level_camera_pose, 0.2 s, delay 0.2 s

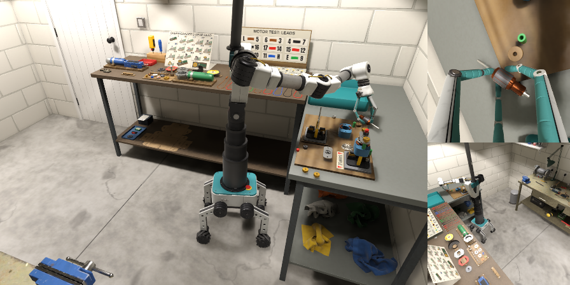R 853 785 1389, 19 89 -41, -18 44 88, 32, tips 0 -19 196, 21 10 199, -22 11 198. Base. Camera 1658, -1 54 84, 100 2 0
R713696597519589459482544588032t500500500i500500500m500500500 B500500500

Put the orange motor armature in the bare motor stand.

R713693597519589460482544588017t500513497i467489487m533484487
